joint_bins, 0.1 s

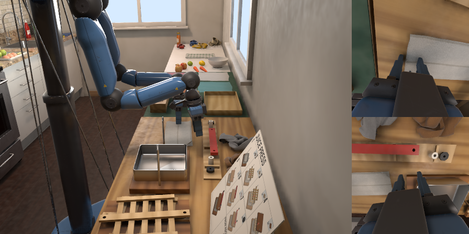R joints 5 3 105 0 -101 -6, 477 -254 127, 13 -2 -99, 0 -100 2, 36. L joints -11 4 84 5 -88 1, 448 121 15, -1 -9 -100, -17 -98 9, 38. Torso joints 799. Base. Camera 231 -1426 709, 12 91 -40, 99 -14 -3

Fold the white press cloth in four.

128 128 128 128 128 128 98 127 128 128 128 128 129 60 128 128 128 128
